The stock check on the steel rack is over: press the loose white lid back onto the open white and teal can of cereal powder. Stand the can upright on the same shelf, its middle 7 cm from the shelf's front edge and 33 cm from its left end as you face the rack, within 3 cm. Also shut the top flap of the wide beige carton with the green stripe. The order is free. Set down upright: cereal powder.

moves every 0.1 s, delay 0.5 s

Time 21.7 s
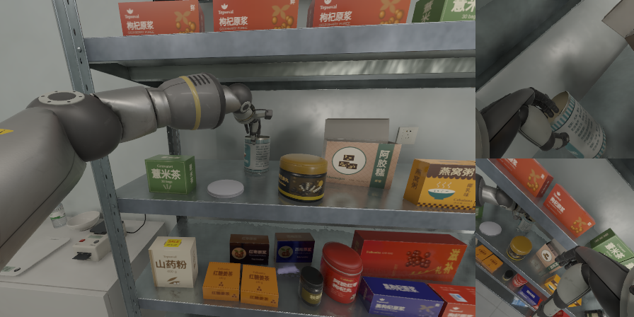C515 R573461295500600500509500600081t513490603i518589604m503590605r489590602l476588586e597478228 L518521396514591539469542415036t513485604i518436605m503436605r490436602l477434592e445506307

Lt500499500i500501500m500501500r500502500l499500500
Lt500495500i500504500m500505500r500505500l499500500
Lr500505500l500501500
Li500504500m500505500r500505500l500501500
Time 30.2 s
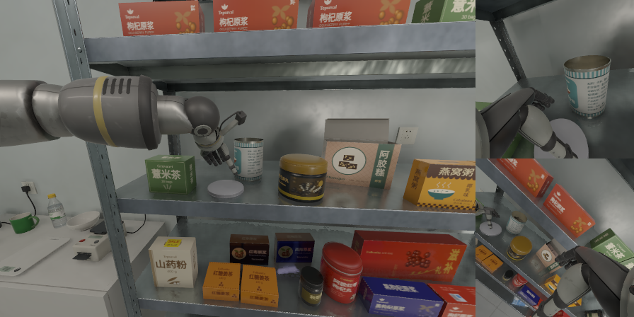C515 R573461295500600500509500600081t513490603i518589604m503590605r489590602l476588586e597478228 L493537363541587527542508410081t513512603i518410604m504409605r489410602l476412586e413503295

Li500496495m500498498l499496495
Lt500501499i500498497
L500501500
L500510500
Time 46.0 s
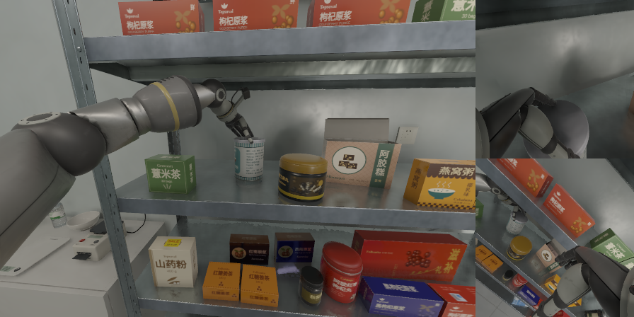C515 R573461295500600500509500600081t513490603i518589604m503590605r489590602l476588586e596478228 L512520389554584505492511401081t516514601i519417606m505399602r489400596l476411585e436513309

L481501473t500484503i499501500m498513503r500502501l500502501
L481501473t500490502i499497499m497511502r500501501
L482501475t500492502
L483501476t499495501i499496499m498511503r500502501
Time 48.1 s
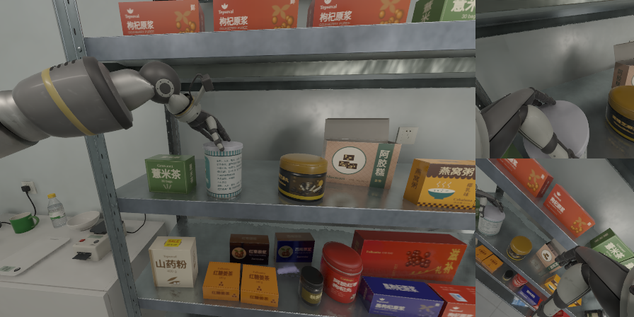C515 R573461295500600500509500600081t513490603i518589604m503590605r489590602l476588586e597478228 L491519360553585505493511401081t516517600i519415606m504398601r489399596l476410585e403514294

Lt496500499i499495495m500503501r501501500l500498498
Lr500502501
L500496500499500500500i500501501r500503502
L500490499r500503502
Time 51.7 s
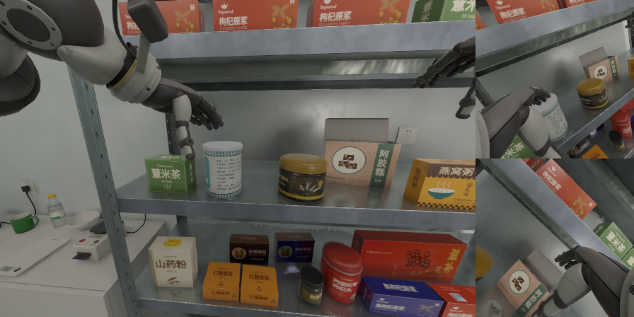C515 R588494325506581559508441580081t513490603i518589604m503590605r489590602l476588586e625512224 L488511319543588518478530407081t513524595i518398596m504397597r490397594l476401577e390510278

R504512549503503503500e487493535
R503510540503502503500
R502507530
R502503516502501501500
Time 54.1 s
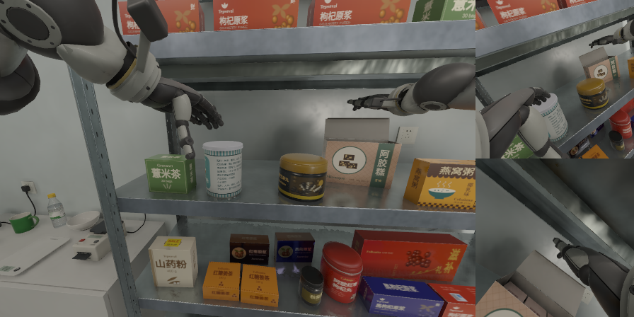C515 R592506370504573568520433572000t551584565i520584595m504598600r487599596l468592582e615503251 L488511319543588518478530407081t513524595i518398596m504397597r490397594l476401577e390510278

R503498509
R507497518
R510496528
R512496535
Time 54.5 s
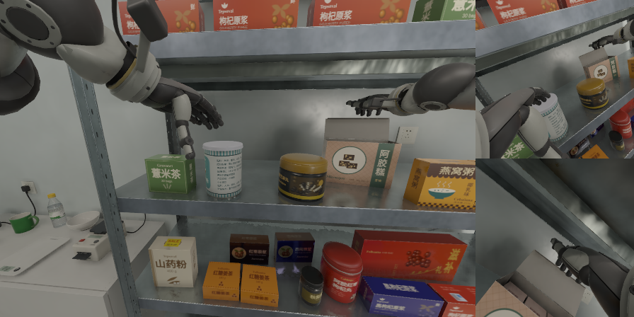C515 R592506370504573568520433572000t554581567i519568588m504571593r489567591l473559578e615503251 L488511319543588518478530407081t513524595i518398596m504397597r490397594l476401577e390510278

R513497538500501500500
R514499537
R511504530498500500500
R508510520496500501500
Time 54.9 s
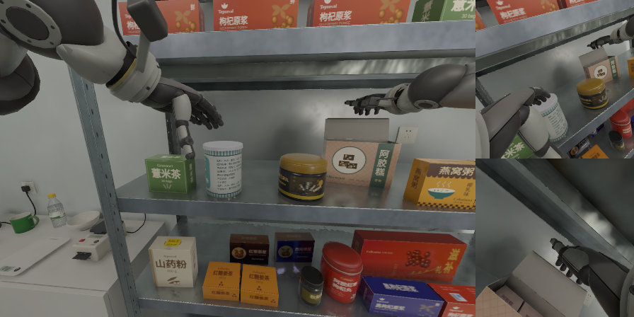C515 R594505376504573568520433572000t554581567i519567588m504570593r489566589l473558577e613502254 L488511319543588518478530407081t513524595i518398596m504397597r490397594l476401577e390510278

R503515506495500502500
R498517494494500502500
R495512484494500501500
R492505478496500501500
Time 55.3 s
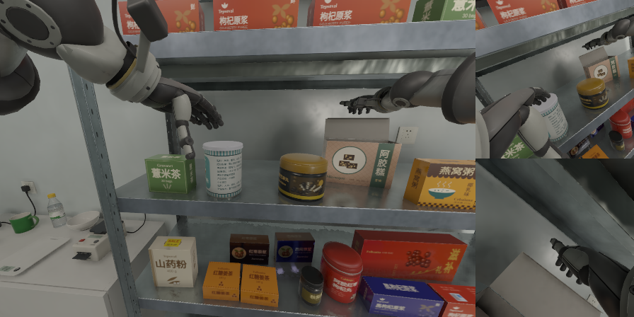C515 R600504391504574567520434572000t554581567i519567588m504570593r489566589l473558577e605500266 L488511319543588518478530407081t513524595i518398596m504397597r490397594l476401577e391510278

R491501474
R490501472
R490505472
R491510474
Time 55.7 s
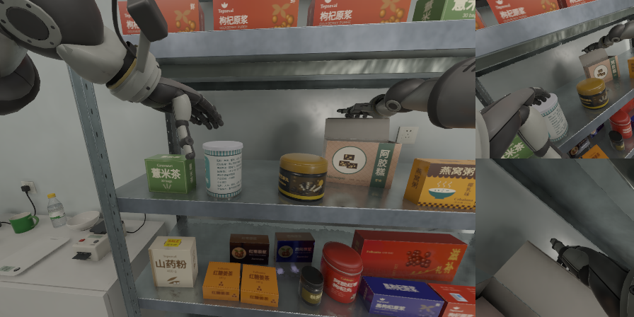C515 R600511392502580561521440577000t554581567i519567588m504570593r489566589l473558577e603502271 L488511319543588518478530407081t513524595i518398596m504397597r490397594l476401577e390510278

R492514478
R494517483
R496517489
R497515493
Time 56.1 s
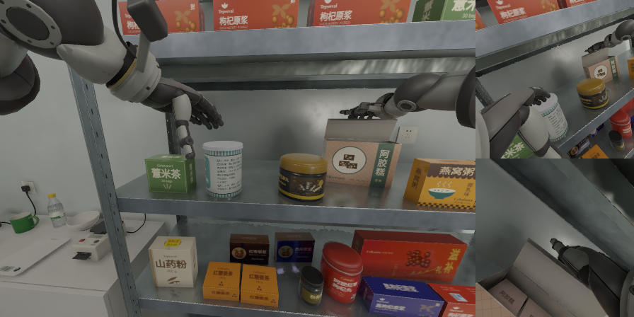C515 R596512381502581559522442579000t554581567i519567588m504570593r489566589l473558577e608500262 L488511319543588518478530407081t513524595i518398596m504397597r490397594l476401577e390510278

R498514496
R498513496
R499508498
hold
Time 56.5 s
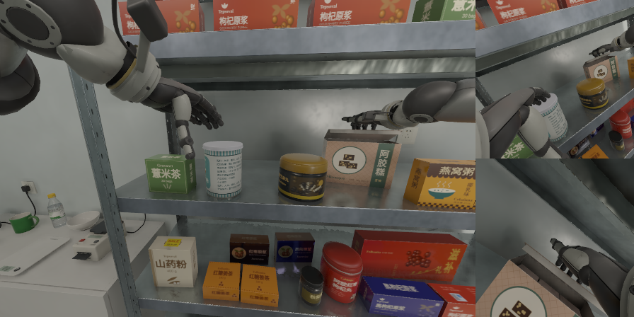C515 R593518372502581559522442579000t554581567i519567588m504570593r489566589l473558577e613501254 L488511319543588518478530407081t513524595i518398596m504397597r490397594l476401577e390510278

hold
R500492495
R499483488
R498478475e507499481
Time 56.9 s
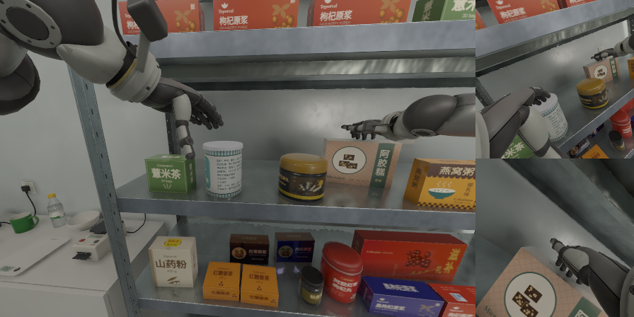C515 R592523370502581559522442579000t554581567i519567588m504570593r489566589l473558577e616504253 L488511319543588518478530407081t513524595i518398596m504397597r490397594l476401577e390510278

R497479464e512505474
R497486455
R497494450
R496497448
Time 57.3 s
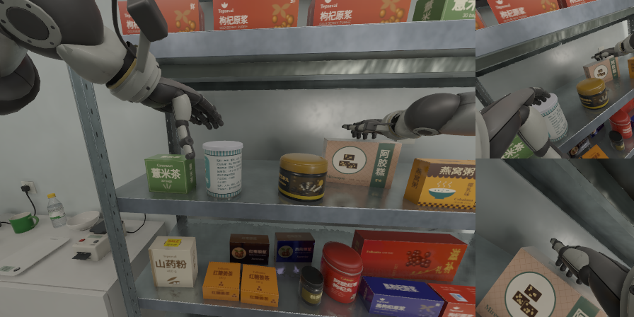C515 R592521369502581559522442579000t554581567i519567588m504570593r489566589l473558577e616504252 L488511319543588518478530407081t513524595i518398596m504397597r490397594l476401577e390510278

R496497449
R496497452
R497498457
R497499467
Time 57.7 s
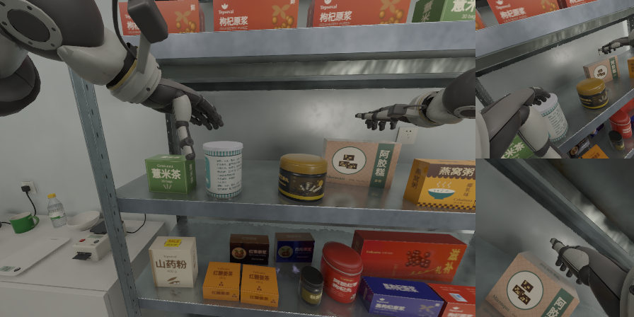C515 R591515353502581559522442579000t554581567i519567588m504570593r489566589l473558577e620506241 L488511319543588518478530407081t513524595i518398596m504397597r490397594l476401577e390510278

R498499477
R499499488
hold
hold
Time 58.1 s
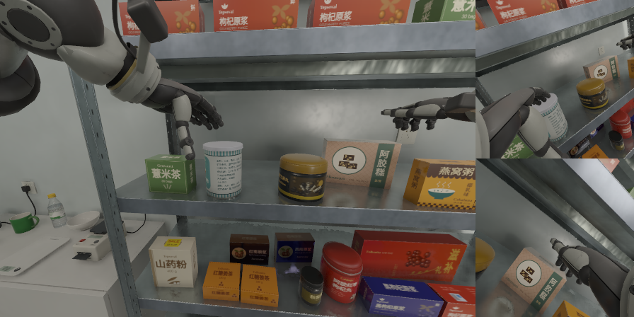C515 R589513332502581559522442578000t554581567i519567588m504570593r489566589l473558577e627517228 L488511319543588518478530407081t513524595i518398596m504397597r490397594l476401577e390510278

hold
hold
hold
hold
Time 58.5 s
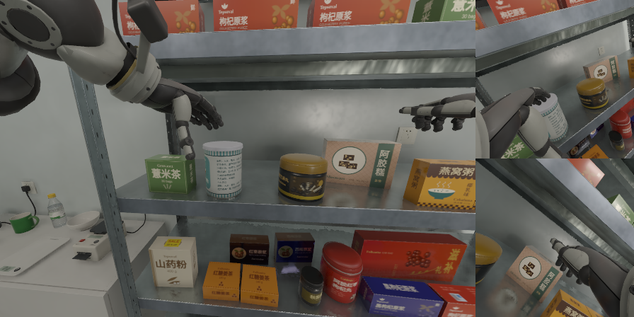C515 R588513323502581559522442579000t554581567i519567588m504570593r489566589l473558577e629525224 L488511319543588518478530407081t513524595i518398596m504397597r490397594l476401577e390510278

hold
hold
hold
hold
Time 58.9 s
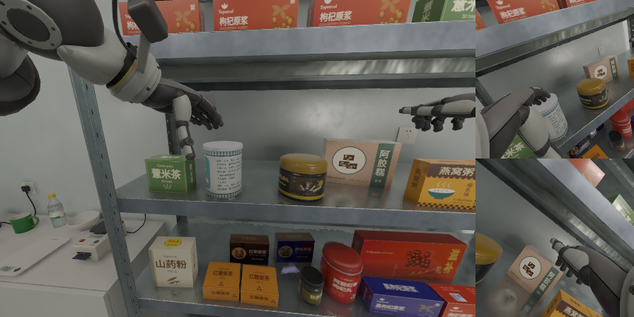C515 R588513323502581559522442579000t554581567i519567588m504570593r489566589l473558577e629524224 L488511319543588518478530407081t513524595i518398596m504397597r490397594l476401577e390510278

hold
hold
hold
hold
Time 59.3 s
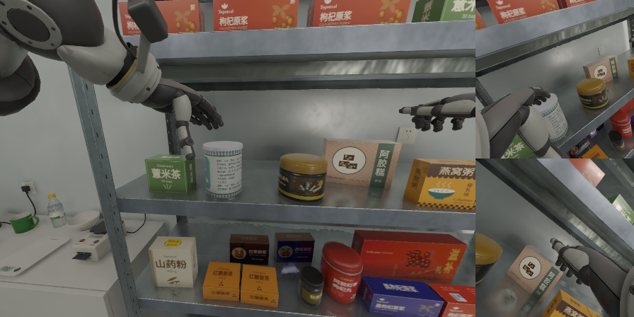C515 R588513323502581559522442579000t554581567i519567588m504570593r489566589l473558577e629524224 L488511319543588518478530407081t513524595i518398596m504397597r490397594l476401577e390510278

done
